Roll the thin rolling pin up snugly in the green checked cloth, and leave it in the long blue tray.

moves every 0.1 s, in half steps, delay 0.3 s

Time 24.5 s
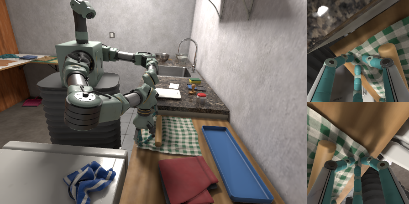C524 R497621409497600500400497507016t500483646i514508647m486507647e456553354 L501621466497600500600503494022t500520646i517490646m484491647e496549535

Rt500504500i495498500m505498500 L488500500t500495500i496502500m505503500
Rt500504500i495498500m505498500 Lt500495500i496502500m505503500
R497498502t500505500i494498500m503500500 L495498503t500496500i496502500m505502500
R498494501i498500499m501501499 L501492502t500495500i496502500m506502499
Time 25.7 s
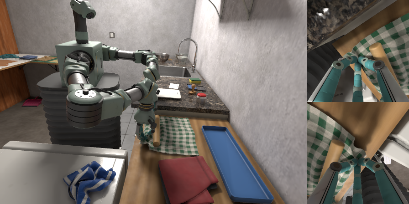C524 R499614410497600500400497507003t500491647i508505647m491503647e458551354 L502614465496600500600504494003t500510649i508495649m492495650e496545535

Lt500467477i463522463m541523461
Lm540523461
Lt500468477
hold
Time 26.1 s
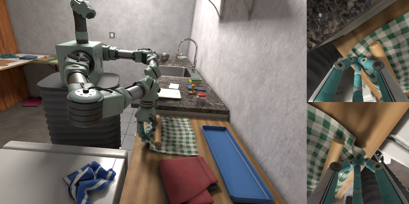C524 R499612410496600500400496507003t500491647i508505647m491503647e458550354 L503612465496600500600504494000t500508648i506496648m492495649e496543535

hold
R509492499 L510492501
R522486499 L522486501
R545480497 L543480498
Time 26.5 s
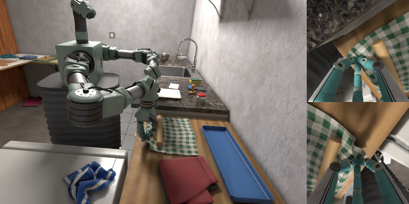C524 R499612410496600500400496507003t500491647i508505647m491503647e458550354 L503612465496600500600504494000t500508648i506496648m492495649e496543535

R562478499 L559480498
R573482499 L572484497
R577490497e549496529 L577492497
R575498498e548504530 L572500497
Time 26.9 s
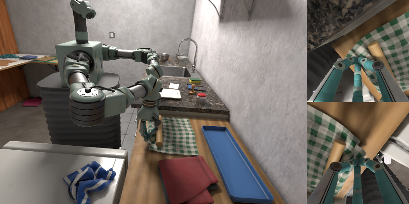C524 R503611409496600500400496507003t500491647i508505647m491503647e460550355 L507610465496600500600504494000t500508648i506496648m492495649e496542534

R570506497e541506527 L568506498
R561510497 L559510498
R549512497 L548512500
R537510500 L535512501
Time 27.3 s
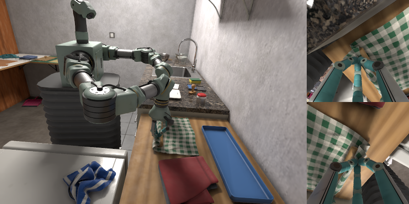C524 R516610408496600500400496507003t500491647i508505647m491503647e467550359 L519610464496600500600504494000t500508648i506496648m492495649e496541530

R525508499 L523510500
R514504501 L512506500
R505502501
hold
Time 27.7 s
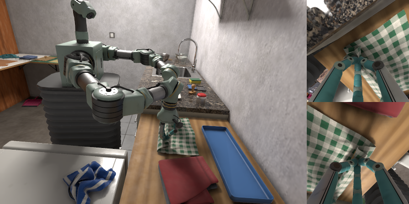C524 R524612408496600500400496507003t500491647i508505647m491503647e472551363 L527612464496600500600504494000t500508648i506496648m492495649e495542525

hold
L497500502
hold
Rt500528480i464479467m536481468 Lt500469477i465521464m539523462
Rt500519486i473485477m527486478 Lt500479485i474515476m530517475
R498498501t500501496i494497493m507498494 L497500502t500499495i495503492m507504491
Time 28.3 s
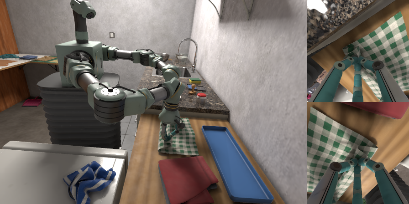C524 R526612408497600500400497507003t500491647i508505647m491503647e473552363 L529612463496600500600504494000t500508648i506496648m492495649e495543524

Rt500489500i509506499m491507500 Lt500513498i512493498m490494497
Rt500487501i512508500m488510501 Lt500515499i515491499m487492498
Rt500486502i513509502m486511502 Lt500515501i517490501m486491500
Rt500494501i507504501m493505501 Lt500506501i508495501m492495501
Rt500499500i502501500m496503500 Lt500501501i502499501m498499501
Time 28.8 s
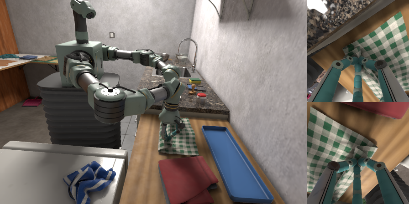C524 R526612408496600500400496507004t500489645i509504646m491502646e473552364 L529612463496600500600504494001t500509646i506497646m492496647e495543523

Rt500502500m498501500
Rm500499500
hold
R499496503 L499496503
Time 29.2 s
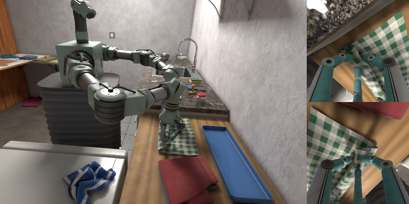C524 R526612408496600500400496507032t500476647i520512647m479512646e473552363 L529612463496600500600504494032t500524646i521488646m479488646e495543524

R501494502m501499500 L499494503
R501492502m501500500 L501494502
R503490501 L501492502
R503486501 L501488502
